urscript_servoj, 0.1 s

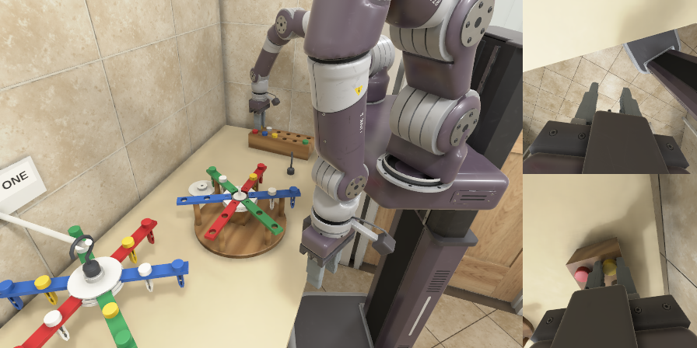R joints 53 70 11 66 0 34 -23, 351 -582 880, -1 0 -100, -50 -87 0, 23. L joints 30 22 30 139 0 -11 -75, 221 281 986, -1 0 -100, -71 -70 1, 38. Torso joints 843. Base. Camera 337 657 1465, 0 -83 -56, -100 -1 1
servoj([0.9337, 1.2210, 0.1928, 1.1433, -0.0041, 0.5908, -0.4101]) # right
rq_move(193) # right
servoj([0.5256, 0.3913, 0.5258, 2.4279, -0.0047, -0.1952, -1.3132]) # left
rq_move(152) # left
set_torso([0.843])
set_base([0.000, 0.000, 0.0000])

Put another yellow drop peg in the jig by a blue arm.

servoj([0.9326, 1.1840, 0.1951, 1.1690, -0.0041, 0.5995, -0.4088]) # right
rq_move(255) # right
servoj([0.5274, 0.3918, 0.5262, 2.4276, -0.0060, -0.1958, -1.3136]) # left
